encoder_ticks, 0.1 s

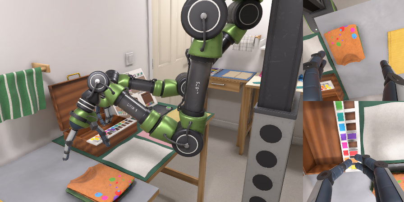R joints -36 32 70 -24 -69 -142, 618 115 147, 1 0 -100, -100 1 -1, 5, tips 0 -12 145, 12 11 147, -12 11 147. L joints 20 -1 127 -29 -97 -141, 417 401 208, 0 0 -100, 34 94 0, 126, tips 0 75 145, 12 -74 147, -12 -74 147. Torso joints 695. Base. Camera -167 873 640, 52 -78 -34, -84 -54 -2
1639,2409,2846,1771,1261,437,5,0,-12,145,12,11,147,-12,11,147,2276,2037,3495,1713,948,439,126,0,75,145,12,-74,147,-12,-74,147,695,0,0,2048

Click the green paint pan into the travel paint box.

1678,2362,2929,1779,1229,417,19,0,-22,145,12,21,147,-12,21,147,2275,2037,3496,1712,946,439,126,0,75,145,12,-74,147,-12,-74,147,695,0,0,2048
